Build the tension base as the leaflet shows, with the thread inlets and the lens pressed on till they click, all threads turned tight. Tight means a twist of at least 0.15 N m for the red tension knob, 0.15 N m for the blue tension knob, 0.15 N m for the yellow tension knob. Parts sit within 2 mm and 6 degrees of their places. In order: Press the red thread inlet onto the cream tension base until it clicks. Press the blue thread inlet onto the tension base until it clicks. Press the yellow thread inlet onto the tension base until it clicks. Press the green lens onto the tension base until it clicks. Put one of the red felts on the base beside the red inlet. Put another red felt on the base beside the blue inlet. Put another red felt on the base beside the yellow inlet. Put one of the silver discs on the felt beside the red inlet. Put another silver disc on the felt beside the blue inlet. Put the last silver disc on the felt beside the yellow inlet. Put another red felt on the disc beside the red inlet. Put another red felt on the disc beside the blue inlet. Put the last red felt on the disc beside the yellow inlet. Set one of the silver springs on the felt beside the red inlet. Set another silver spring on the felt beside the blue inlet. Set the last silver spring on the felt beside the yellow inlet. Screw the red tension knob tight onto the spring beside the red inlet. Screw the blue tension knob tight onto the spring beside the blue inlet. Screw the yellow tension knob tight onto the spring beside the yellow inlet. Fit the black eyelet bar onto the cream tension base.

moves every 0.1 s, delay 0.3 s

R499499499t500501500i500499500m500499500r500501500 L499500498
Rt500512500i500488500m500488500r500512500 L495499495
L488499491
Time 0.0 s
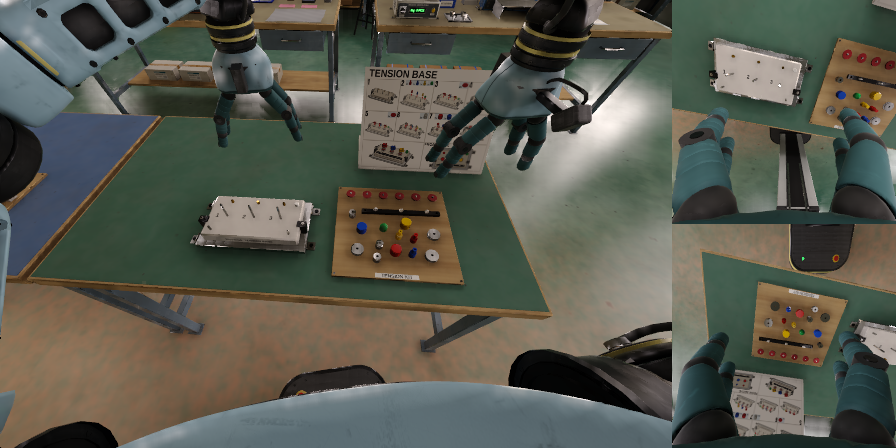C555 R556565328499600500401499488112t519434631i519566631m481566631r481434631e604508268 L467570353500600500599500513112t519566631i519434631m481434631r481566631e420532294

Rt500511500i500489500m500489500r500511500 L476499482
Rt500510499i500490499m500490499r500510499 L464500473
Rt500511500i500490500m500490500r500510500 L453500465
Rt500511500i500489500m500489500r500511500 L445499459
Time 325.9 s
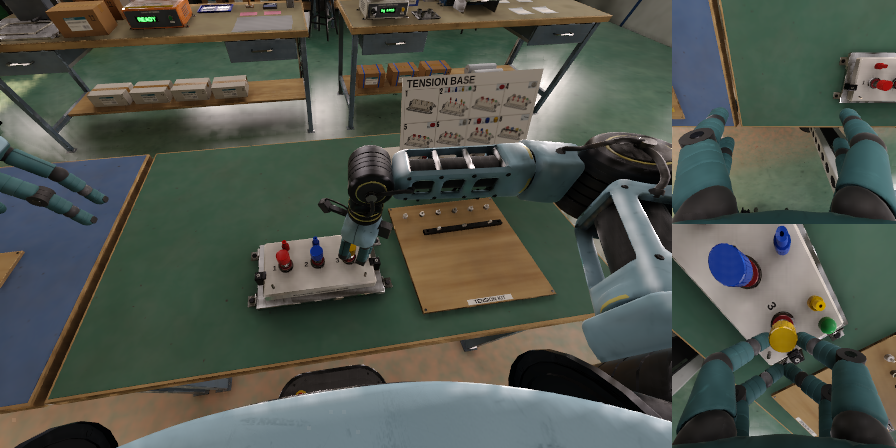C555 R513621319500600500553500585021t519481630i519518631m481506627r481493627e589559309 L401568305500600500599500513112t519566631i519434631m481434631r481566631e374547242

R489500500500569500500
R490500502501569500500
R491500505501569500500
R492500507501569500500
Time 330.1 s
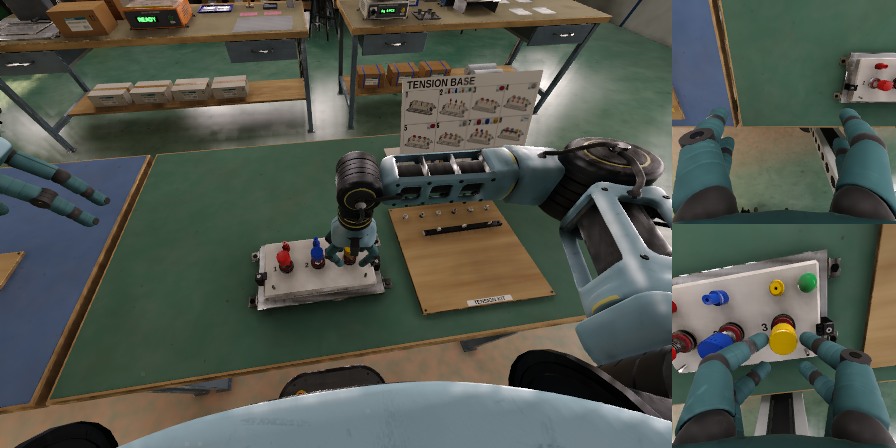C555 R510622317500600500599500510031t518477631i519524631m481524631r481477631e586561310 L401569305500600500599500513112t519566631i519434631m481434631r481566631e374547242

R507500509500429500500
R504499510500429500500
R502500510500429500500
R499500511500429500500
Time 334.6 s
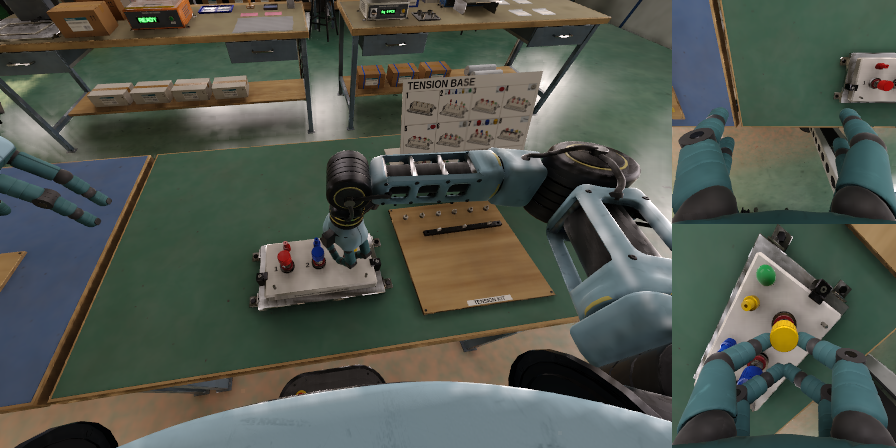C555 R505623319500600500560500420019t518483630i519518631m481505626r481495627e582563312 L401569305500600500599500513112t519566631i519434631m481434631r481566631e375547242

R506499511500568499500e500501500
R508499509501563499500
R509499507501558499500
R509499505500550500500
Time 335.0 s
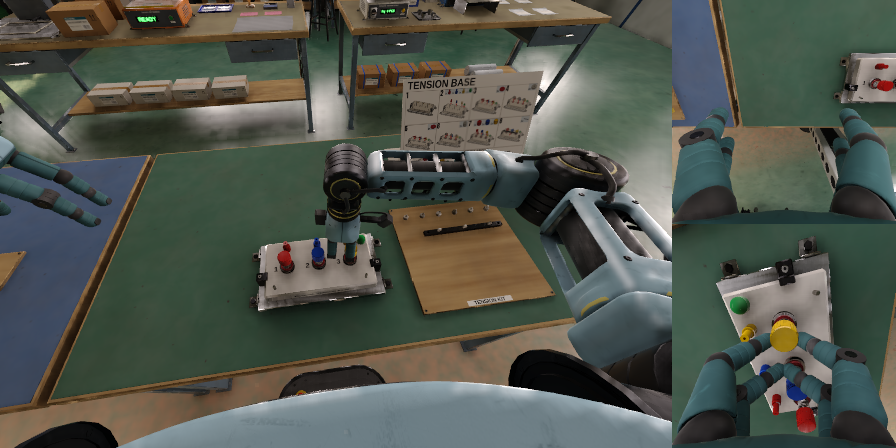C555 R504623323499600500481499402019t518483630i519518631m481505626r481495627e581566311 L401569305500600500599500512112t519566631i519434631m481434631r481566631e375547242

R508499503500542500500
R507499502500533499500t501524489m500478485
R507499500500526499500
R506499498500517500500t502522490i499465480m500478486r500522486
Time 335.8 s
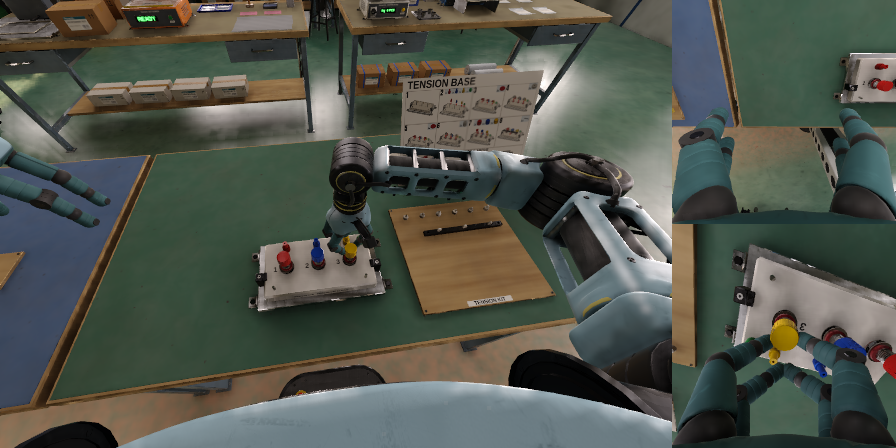C555 R507623326500600501410500457019t516483630i519518631m481505627r481495627e583567310 L401569304500600500599500512112t519566631i519434631m481434631r481566631e374547241

Ri499466481
Ri499466481
R503499497t501516493i499473487m500485491r500516491
R503497497t501506498i500491497m500495497r500506497
R503496497t500499500i500501500m500501500r500499500
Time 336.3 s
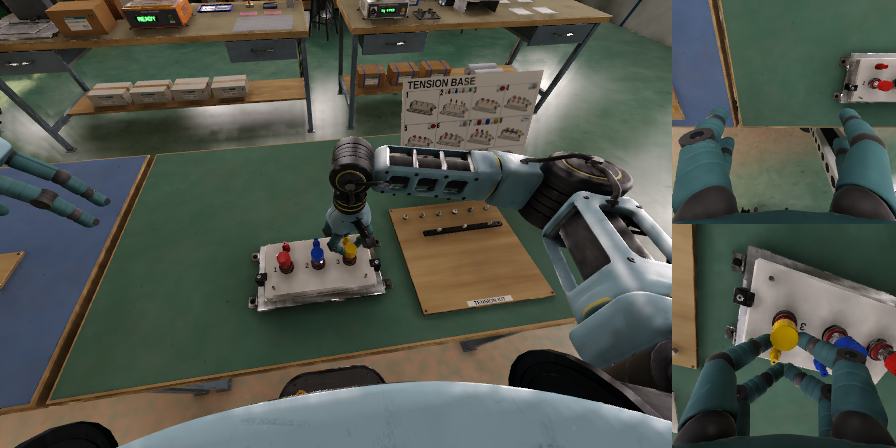C555 R507623326500600500409500458019t517483631i519518631m481505627r481494627e583567310 L401569304500600500599500513112t519566631i519434631m481434631r481566631e374547241

Rt501497500i500503500m500503500r500497500
Rt500495500i500504499m500504500r500495500
R501498499t501491500i500507499m500514502r500486502
Ri500507499m500515503r500485503
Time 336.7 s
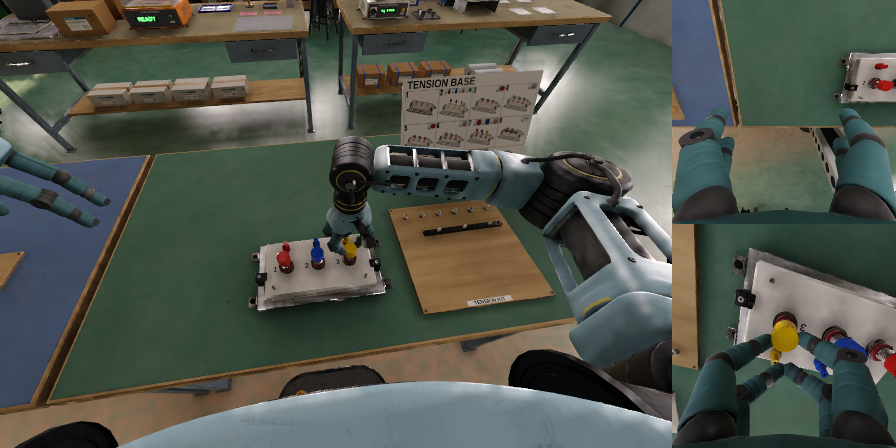C555 R507622326500600500409500459023t517482631i519521631m481507627r481493627e583567310 L401569305500600500599500513112t519566631i519434631m481434631r481566631e374547241

Rt501497500i500502500m500514503r500487503
R501498500t501500500m500509502r500492502
R502489499
R504479500500497500500m500503501r500497501
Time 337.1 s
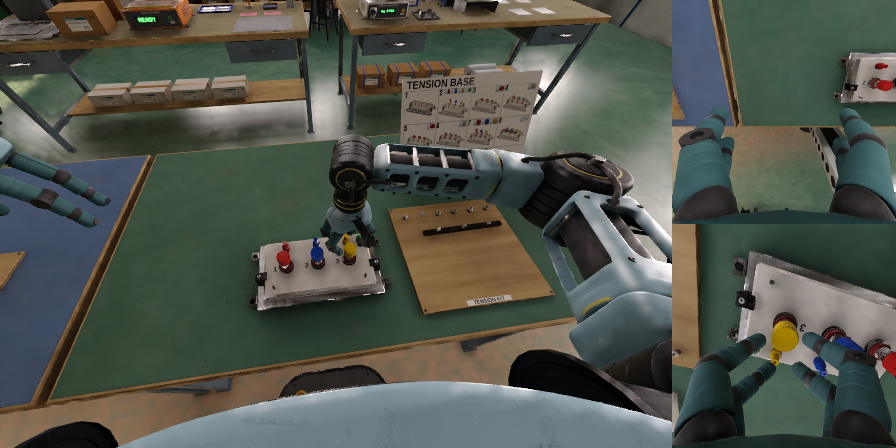C555 R507622326500600500409500459038t517473631i519528631m481519629r481481629e582566311 L401569305500600500599500513112t519566631i519434631m481434631r481566631e374547242

R517476503500484500500
R532480506500470500500
R545490509500458500500
R551499511500452500500
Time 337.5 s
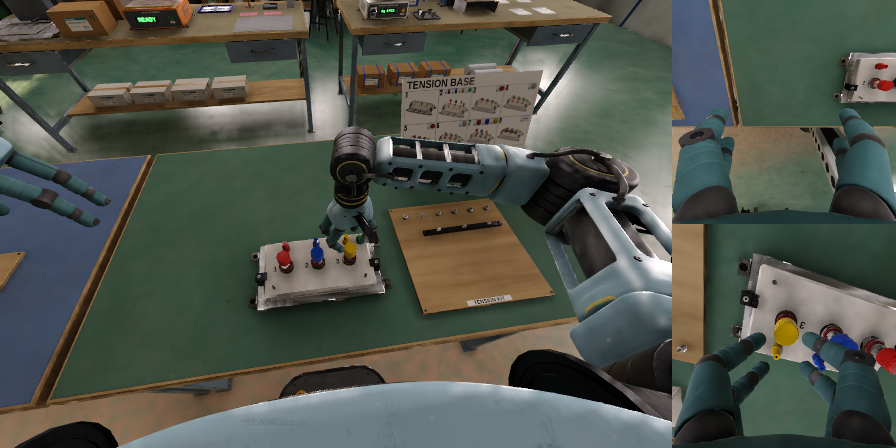C555 R508617326500600500410500457036t518474631i519526631m481525631r481475631e583565311 L401569305500600500599500513112t519566631i519434631m481434631r481566631e374547241

R553506511500449500500
R554510511500448500500
R553512511500448500500
R554512512500448499500
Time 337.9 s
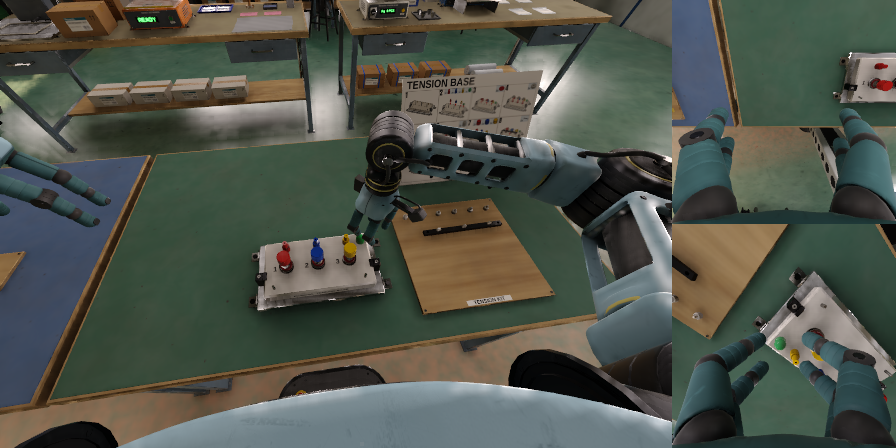C555 R523614330500600500442500419036t518474631i519526631m481526631r481474631e594562306 L401569305500600500599500513112t519566631i519434631m481434631r481566631e374547241

R553512512501448499500
R554512512501447499500
R553512511501447500500
R553512511500448500500
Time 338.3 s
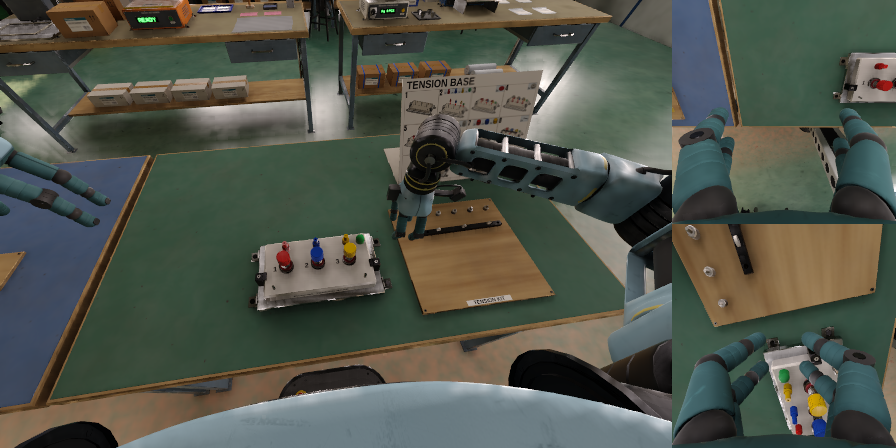C555 R542618334500600500501500400036t518474631i519526631m481526631r481474631e607562296 L401569305500600500599500513112t519566631i519434631m481434631r481566631e374547242

R553512511500448500500
R553512511500448499500
R553513511501448499500
R553514511501448500500
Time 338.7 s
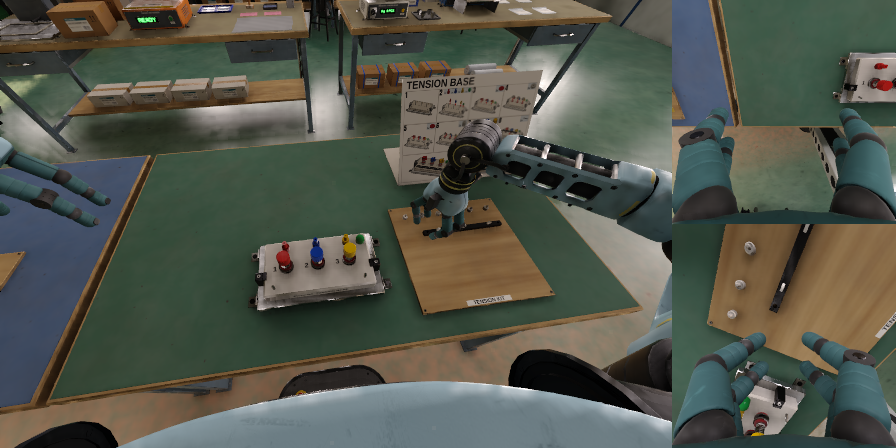C555 R560623339499600500561500421036t518474631i519526631m481526631r481474631e615561286 L401569305500600500599500513112t519566631i519434631m481434631r481566631e374547242

R551515511501450500500
R546517510501454500500e505496492
R535518508501465499500e502498496
R524517505501476499500
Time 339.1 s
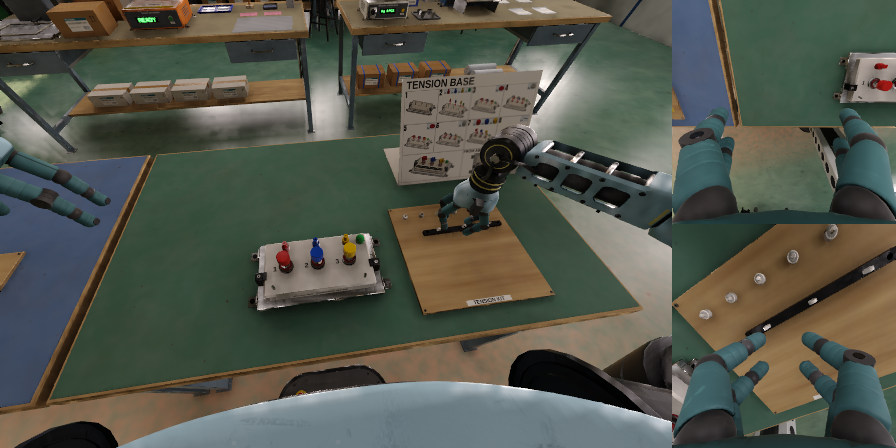C555 R579628343499600500596500472036t518474631i519526631m481526631r481474631e619560279 L401569305500600500599500513112t519566631i519434631m481434631r481566631e374547242

R513511502500487499500
hold
hold
hold
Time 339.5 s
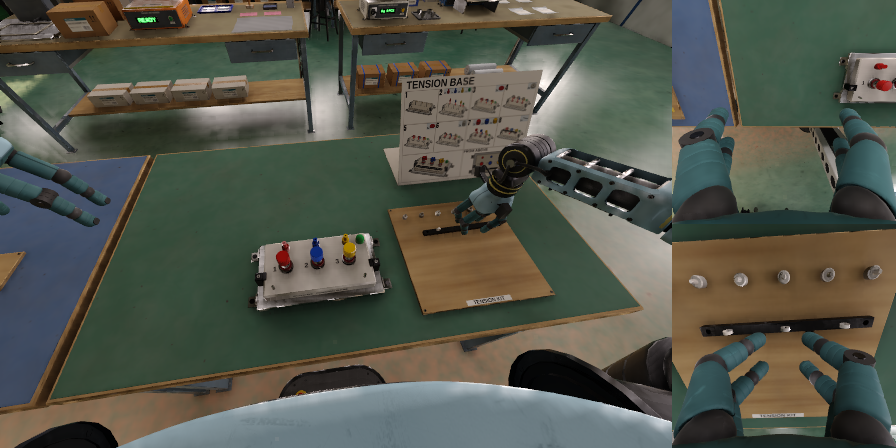C555 R591634346500600500599500512036t518474631i519526631m481526631r481474631e620560277 L401569305500600500599500513112t519566631i519434631m481434631r481566631e374547242

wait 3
R499500499
hold
hold
R499499499
hold
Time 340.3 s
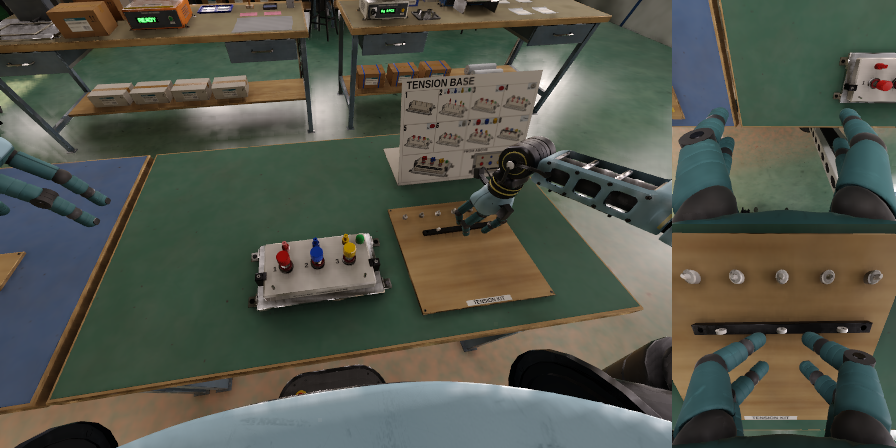C555 R591635346500600500599500515036t518474631i519526631m481526631r481474631e620560277 L401569305500600500599500513112t519566631i519434631m481434631r481566631e374547242

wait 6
R500505499t500504500i500496500m500495500r500505500
R499511499
R499514499t500504500i500496500m500495500r500505500
R499514499t500504500i500496500m500496500r500504500
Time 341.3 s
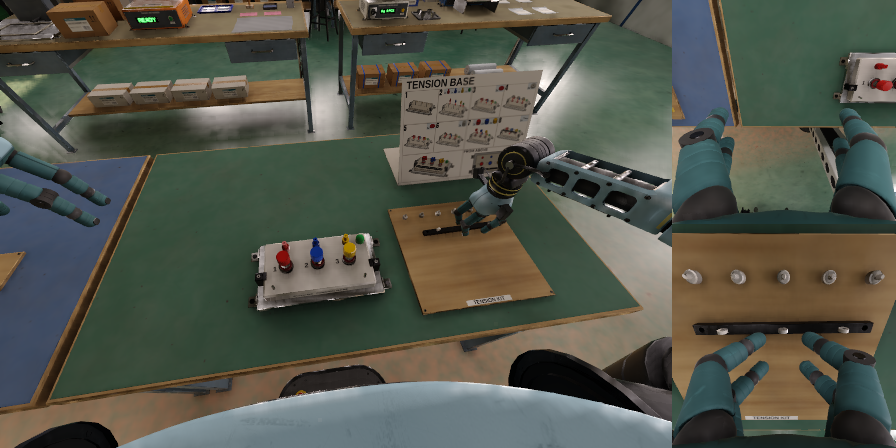C555 R591635346500600500599500515036t518474631i519526631m481526631r481474631e620560277 L401569305500600500599500513112t519566631i519434631m481434631r481566631e374547242

R499509499501499500500t500501500i500498500m500497499r500503499
Rt500505498i500492498m500491497r500509497
Rt500501500i500498500m500497499r500503499
Rt500505499i500493498m500492498r500508498
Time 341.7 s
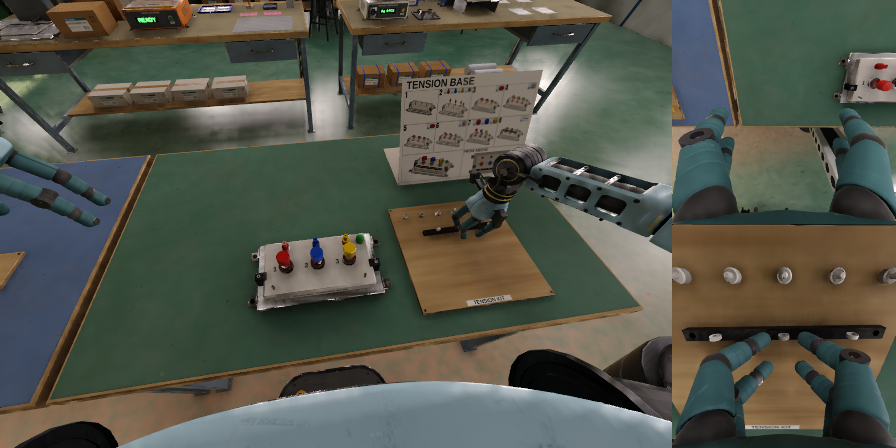C555 R591640346500600499599500515026t518479631i519521631m481520631r481480631e619561278 L401569305500600500599500513112t519566631i519434631m481434631r481566631e374547242

Rt500508498i500489496m500489496r500511496
Rt500503501i500498501m500499502r500502502
Rt500501501i500500502m500500502r500500502
Rt500501502i500501503m500502503r500498503
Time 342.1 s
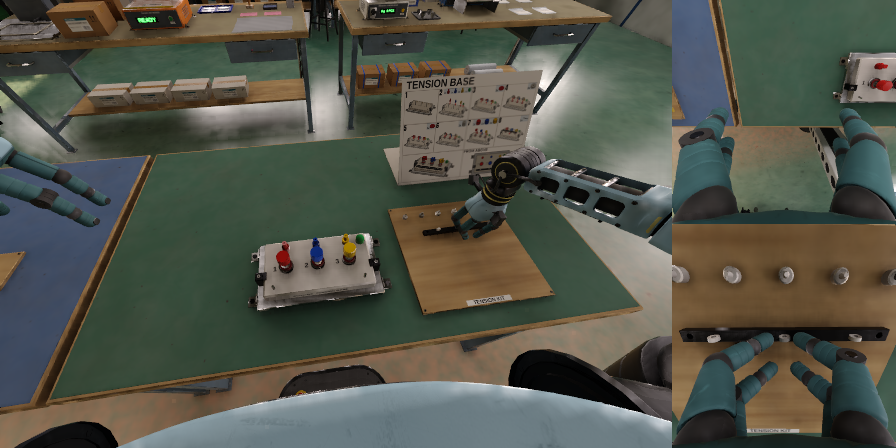C555 R591640346500600500599500516017t518483630i519516630m481513629r481486629e619562278 L401569305500600500599500513112t519566631i519434631m481434631r481566631e374547242

Rt500503501i500498501m500498501r500501501
Rt500504501i500496501
Rt500501499i500498499r500502499
Rt500504498i500493497m500494497r500507497
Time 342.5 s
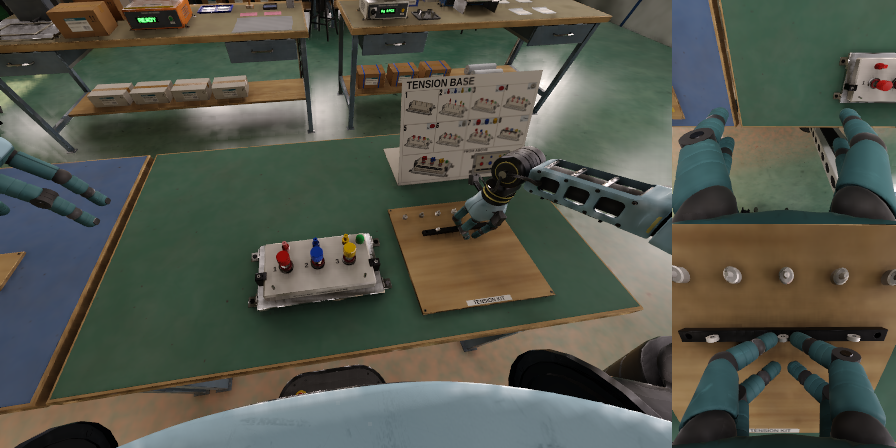C555 R591640346500600500599500516011t518486631i519514631m481511631r481489631e619562278 L401569305500600500599500513112t519566631i519434631m481434631r481566631e374547242

Rt500504498i500492497m500493497r500508497
Rt500505498
hold
hold
R500497499
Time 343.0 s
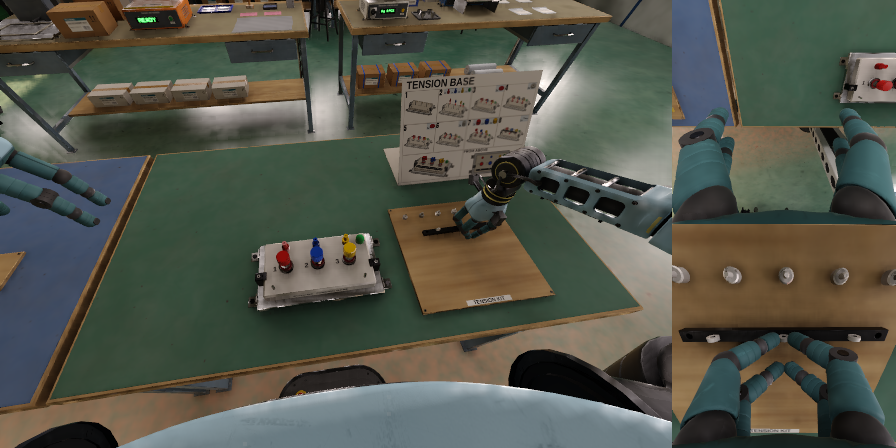C555 R591640346500600500599500516006t518489630i519511630m481507629r481493629e619562278 L401569305500600500599500513112t519566631i519434631m481434631r481566631e374547242

R500492499
R499483497
R496474493
R485471478
R473472462500501500500
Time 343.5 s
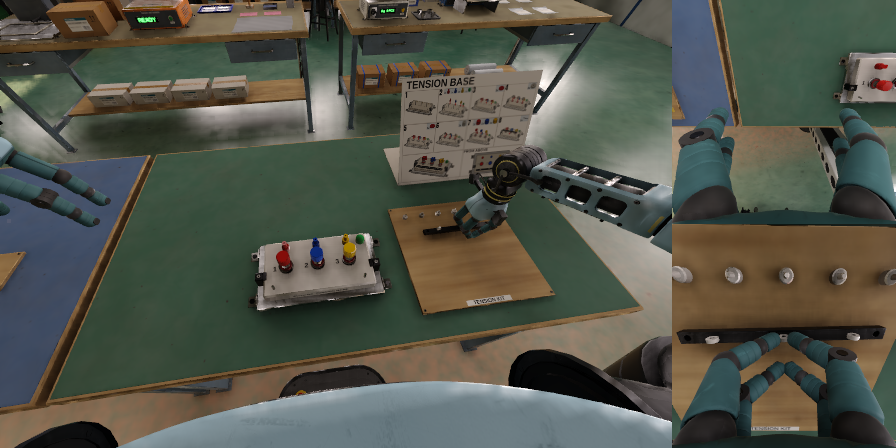C555 R591639346500600500599500516006t518489630i519511631m481507629r481494629e620561278 L401569305500600500599500513112t519566631i519434631m481434631r481566631e374547242

R462476448
R455481441499501501500
R448486440
R442489445499501501500
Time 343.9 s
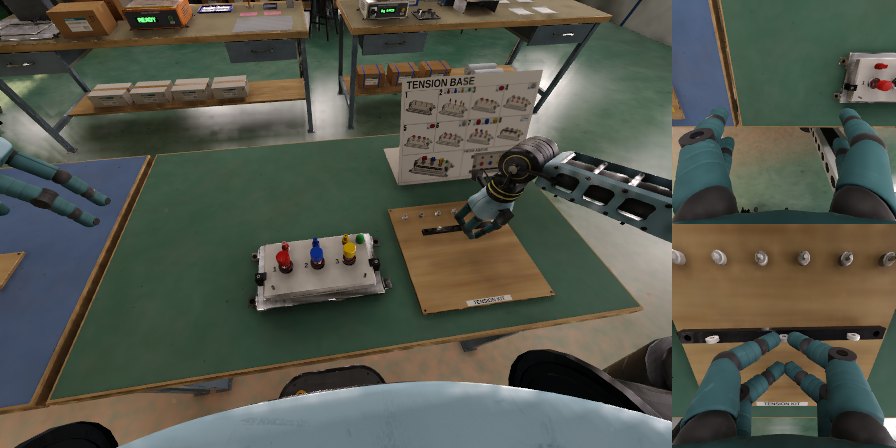C555 R585629337501600501599499515006t518489630i519511631m481507629r481494629e622559273 L401569305500600500599500513112t519566631i519434631m481434631r481566631e374547242

R435491454499501500500
R429494464
R424497474e470513559
R421499481e458515567
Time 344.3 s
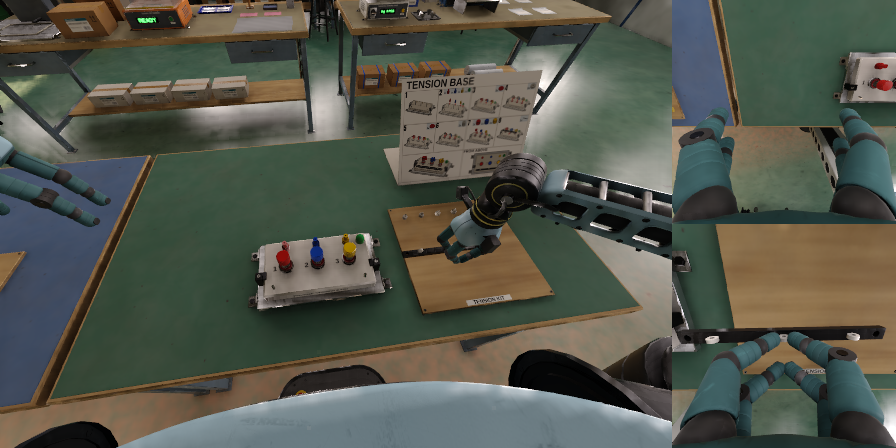C555 R566624318500600501599500514006t518489630i519511631m481507629r481494629e624557268 L401569305500600500599500513112t519566631i519434631m481434631r481566631e374547242

R420499485499500501500e446515568
R419499486e436514564
R419499487
R420500487
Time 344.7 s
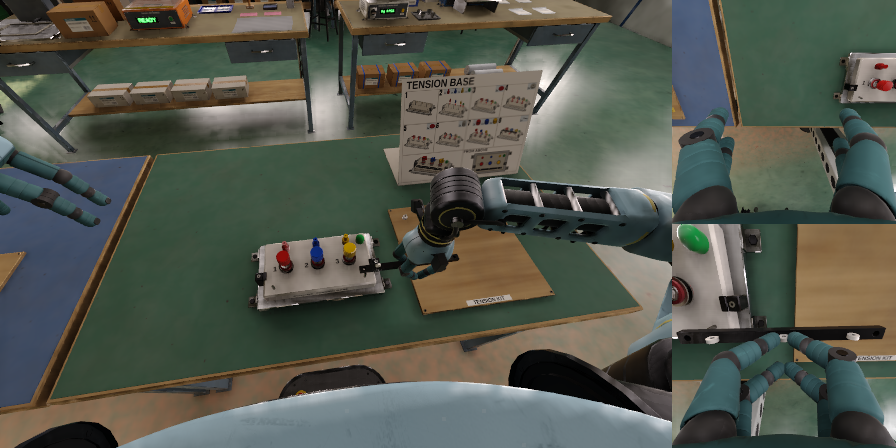C555 R539623310501600501599499514006t518489630i519511631m481507629r481494629e615562286 L401569305500600500599500513112t519566631i519434631m481434631r481566631e374547242

R424501487
R431502488
R447505490
R463507493
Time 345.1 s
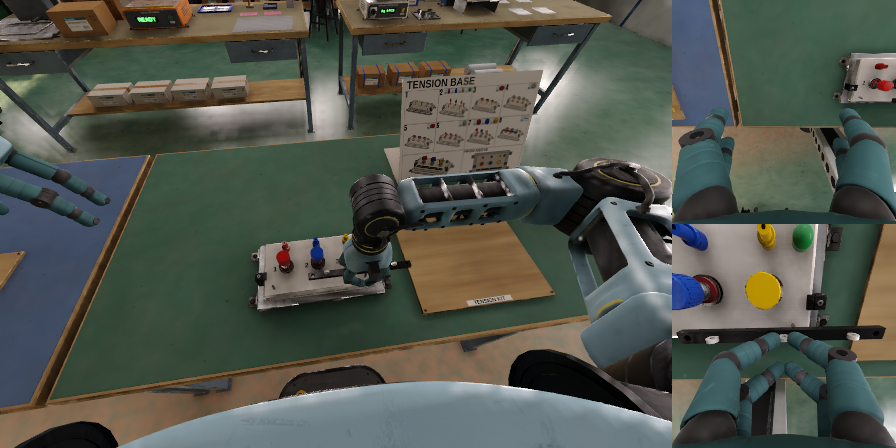C555 R512623305501600500599499514006t518489630i519511631m481507629r481494629e591566307 L401569305500600500599500513112t519566631i519434631m481434631r481566631e374547242

R481505496
hold
R499501499
R500500499
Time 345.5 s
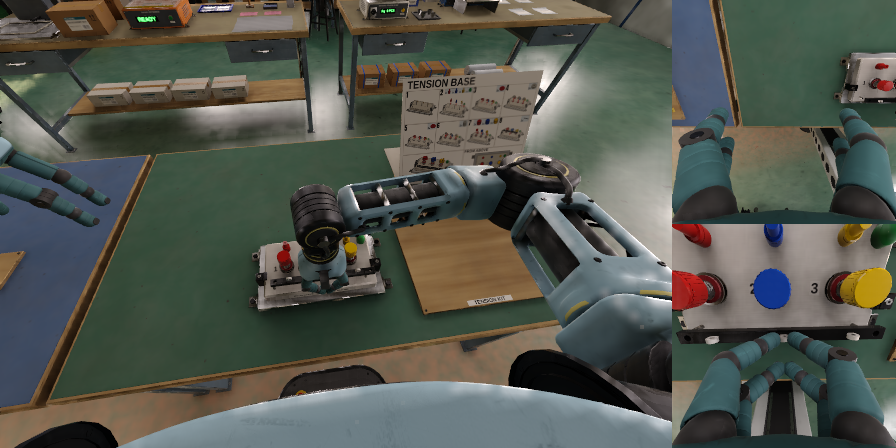C555 R494625303501600500599499514006t518489630i519511631m481507629r481494629e571569313 L401569305500600500599500513112t519566631i519434631m481434631r481566631e374547242

hold
hold
hold
hold
